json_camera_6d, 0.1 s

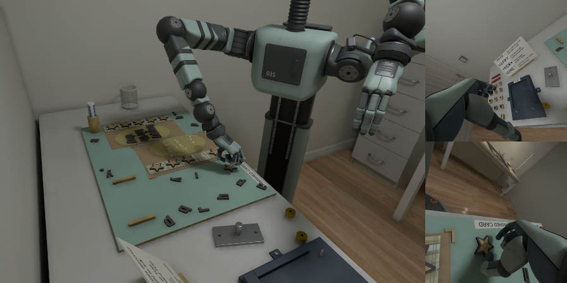R 59 78 968, -5 86 51, 92 24 -32, 19, tips 14 17 91, 14 61 92, 5 37 62, -8 34 55. L 304 -46 579, -5 86 51, 52 -41 75, 81, tips 13 10 103, 18 -89 104, 3 -89 105, -11 -90 102. Base. Camera 584, 5 -86 -50
{"right": {"position": [0.059, 0.078, 0.968], "rotation": [0.397, -0.448, 0.801, 0.916, 0.242, -0.319], "gripper": 0.019, "thumb": [0.014, 0.017, 0.091], "index": [0.014, 0.061, 0.092], "middle": [0.005, 0.037, 0.062], "ring": [-0.008, 0.034, 0.055]}, "left": {"position": [0.304, -0.046, 0.579], "rotation": [-0.853, -0.299, 0.427, 0.519, -0.412, 0.749], "gripper": 0.081, "thumb": [0.013, 0.010, 0.103], "index": [0.018, -0.089, 0.104], "middle": [0.003, -0.089, 0.105], "ring": [-0.011, -0.090, 0.102]}, "base": [0.000, 0.000, 0.000]}

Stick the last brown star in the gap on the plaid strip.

{"right": {"position": [0.058, 0.082, 0.971], "rotation": [0.397, -0.448, 0.801, 0.916, 0.242, -0.319], "gripper": 0.019, "thumb": [0.013, 0.016, 0.091], "index": [0.013, 0.062, 0.092], "middle": [0.005, 0.037, 0.062], "ring": [-0.008, 0.034, 0.055]}, "left": {"position": [0.304, -0.046, 0.579], "rotation": [-0.853, -0.297, 0.428, 0.519, -0.412, 0.749], "gripper": 0.081, "thumb": [0.013, 0.010, 0.103], "index": [0.018, -0.089, 0.104], "middle": [0.003, -0.089, 0.105], "ring": [-0.011, -0.090, 0.102]}, "base": [0.000, 0.000, 0.000]}
